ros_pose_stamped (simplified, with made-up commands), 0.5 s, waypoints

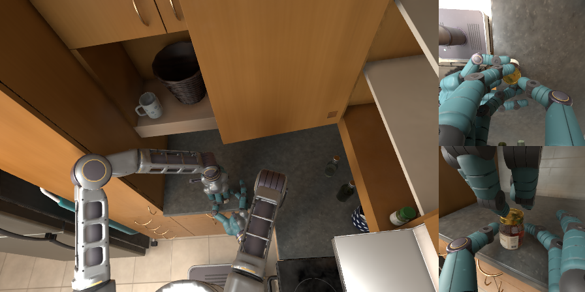R 598 -123 967, 90 39 -17, 40 -92 0, 61, tips 0 -46 231, 37 124 233, 0 43 234, -37 124 232. L 610 -117 1051, 1 0 -100, 100 3 1, 43, tips 0 31 228, 37 -4 232, 0 -40 234, -37 -4 231. Camera 130 -309 2390, 48 12 -87, -4 -99 -16
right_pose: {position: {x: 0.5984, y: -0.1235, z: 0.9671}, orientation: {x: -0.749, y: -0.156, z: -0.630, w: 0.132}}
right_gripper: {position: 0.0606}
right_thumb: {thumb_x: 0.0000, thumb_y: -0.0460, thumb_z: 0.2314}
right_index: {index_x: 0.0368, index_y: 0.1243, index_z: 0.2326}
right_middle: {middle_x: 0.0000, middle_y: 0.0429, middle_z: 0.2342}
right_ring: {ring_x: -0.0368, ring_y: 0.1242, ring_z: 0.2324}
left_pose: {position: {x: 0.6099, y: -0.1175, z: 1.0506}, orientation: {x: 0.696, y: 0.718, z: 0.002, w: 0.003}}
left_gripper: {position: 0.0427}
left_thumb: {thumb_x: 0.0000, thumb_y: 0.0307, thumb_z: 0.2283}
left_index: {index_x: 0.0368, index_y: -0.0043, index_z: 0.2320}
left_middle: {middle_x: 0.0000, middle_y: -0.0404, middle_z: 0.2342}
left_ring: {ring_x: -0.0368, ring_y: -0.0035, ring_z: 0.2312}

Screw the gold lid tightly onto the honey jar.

right_pose: {position: {x: 0.6022, y: -0.1288, z: 0.9803}, orientation: {x: -0.756, y: -0.156, z: -0.622, w: 0.128}}
right_gripper: {position: 0.0458}
right_thumb: {thumb_x: 0.0000, thumb_y: -0.0172, thumb_z: 0.2226}
right_middle: {middle_x: 0.0000, middle_y: 0.0011, middle_z: 0.2207}
right_ring: {ring_x: -0.0369, ring_y: 0.1243, ring_z: 0.2321}
left_pose: {position: {x: 0.6245, y: -0.1242, z: 1.1619}, orientation: {x: 0.681, y: 0.730, z: -0.005, w: 0.054}}
left_gripper: {position: 0.0364}
left_thumb: {thumb_x: 0.0000, thumb_y: 0.0302, thumb_z: 0.2318}
left_index: {index_x: 0.0369, index_y: -0.0086, index_z: 0.2349}
left_middle: {middle_x: 0.0000, middle_y: -0.0348, middle_z: 0.2343}
left_ring: {ring_x: -0.0369, ring_y: -0.0084, ring_z: 0.2345}
